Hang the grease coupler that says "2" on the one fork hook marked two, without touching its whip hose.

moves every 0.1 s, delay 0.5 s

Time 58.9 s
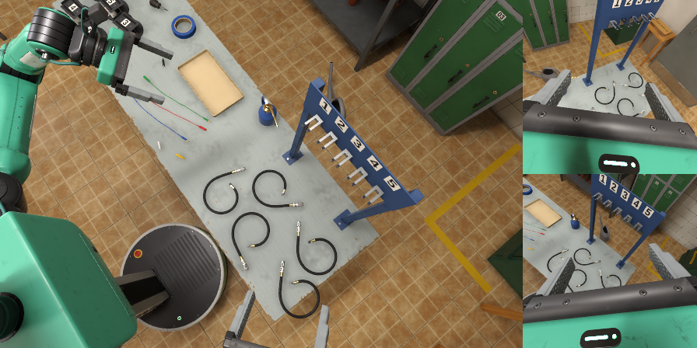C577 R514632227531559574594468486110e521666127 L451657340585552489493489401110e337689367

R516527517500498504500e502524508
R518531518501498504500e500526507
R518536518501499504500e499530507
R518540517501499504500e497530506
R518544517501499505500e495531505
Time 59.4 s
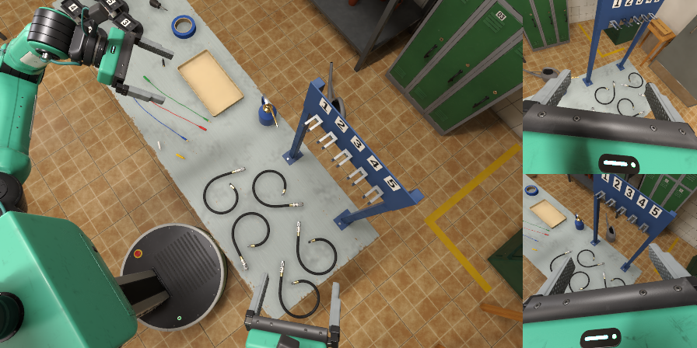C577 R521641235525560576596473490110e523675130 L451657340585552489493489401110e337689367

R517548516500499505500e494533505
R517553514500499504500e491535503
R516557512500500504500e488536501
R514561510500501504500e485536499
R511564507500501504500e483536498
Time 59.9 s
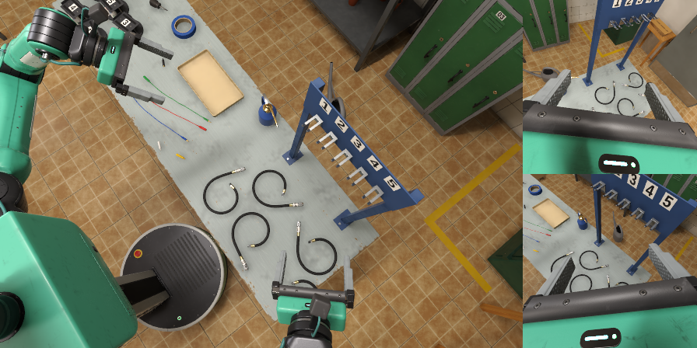C577 R531661245518561577598482492110e521690133 L451657340585552489493489401110e337689367

R508566504499501504500e481536497
R506569500499501504500e478535495
R503570498498502503500e476533494
R500572494498502503500e474532492
R497571491497502503500e473530491
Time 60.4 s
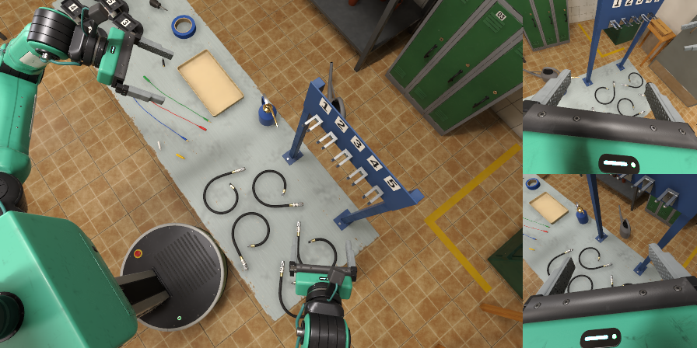C577 R540693252512562577599490492110e514708132 L451657340585552489493489401110e337689367

R493571488497502503500e472527490
R490569485497502502500e470524489
R487567482496502502500e469522489
R486563480496502502500e470519489
R483560479496502501500e471517488
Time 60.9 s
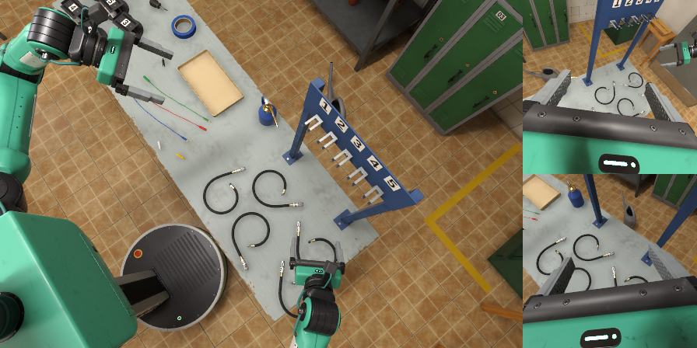C577 R541730250510566575599496490110e501726128 L450657340585552489493489401110e337689367

R482556478496502501500e472514488
R481551478496501501500e473511489
R481545478496501501500e475509490
R481540479496501501500e477508491
R482536480496501501500e480506492
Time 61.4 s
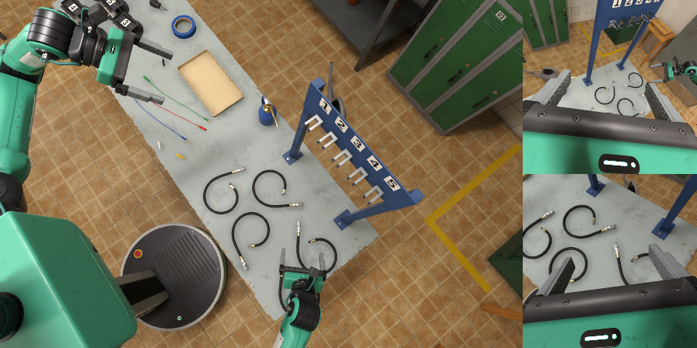C577 R535766241510571570599499487110e485736121 L450657340585552489493489401110e337689367

R484530482e482504493
R485525484497500500500e485503494
R488519487e489502496 L499499499
R490514490498500501500e492502497
R494508493
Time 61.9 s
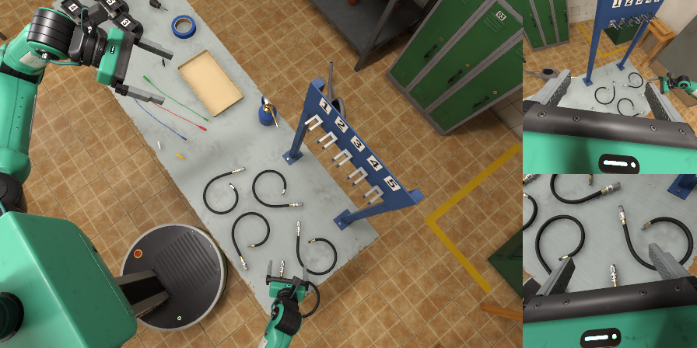C577 R525789231510576565599500485110e472741115 L450657340585552489493489401110e337689367

R497504497
hold
hold
hold
hold
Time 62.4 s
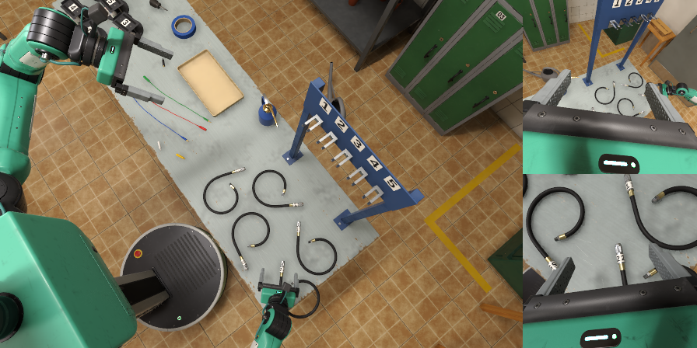C577 R520799225509578562599500485110e466741112 L450657340585552489493489401110e337689367

R499499499
R499498498
R498498498
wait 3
R502504502500500500460
R504509504500500500460
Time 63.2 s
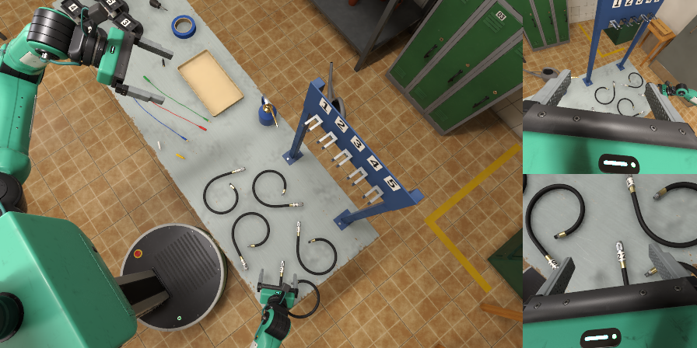C577 R520799224509578562599500485110e466741112 L450657340585552489493489401110e337689367

R506515506500500500460
R506519507500499499460
R507521508500499499468
R506520509
R505520509
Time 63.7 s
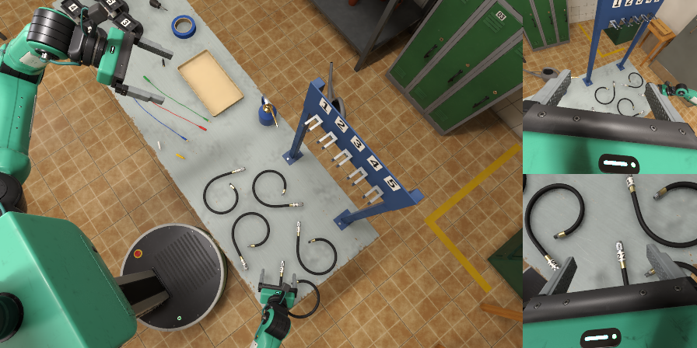C577 R520801225509578562599500485082e466742113 L450657340585552489493489401110e337689367

R504520508
R503518507
R503514506500500500500
R501509504
R500506502
